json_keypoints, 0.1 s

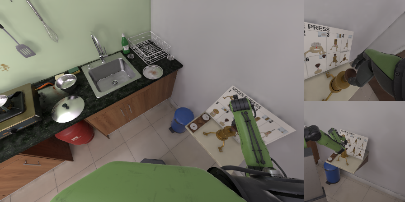R 388 -485 276, -1 -1 -100, -30 -95 1, 37, tips 15 22 124, 24 75 126, 6 75 125, -10 40 65. Base. Camera 121 4 918, 53 4 -84, 7 -100 0
{"arm": {"points": [389.0, -483.7, 396.0, 397.0, -457.9, 275.6, 379.6, -512.6, 276.4], "thumb": [15.4, 22.3, 124.3], "index": [23.9, 74.6, 125.9], "middle": [6.4, 74.8, 125.2], "ring": [-9.7, 40.2, 65.2]}, "base": [0.0, 0.0, 0.000]}

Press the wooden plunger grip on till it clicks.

{"arm": {"points": [388.0, -484.1, 399.6, 399.1, -448.9, 279.1, 375.9, -521.8, 280.0], "thumb": [15.4, 11.7, 124.2], "index": [24.1, 82.5, 124.8], "middle": [6.3, 82.5, 125.0], "ring": [-9.8, 40.3, 65.5]}, "base": [-0.1, 0.0, 0.000]}
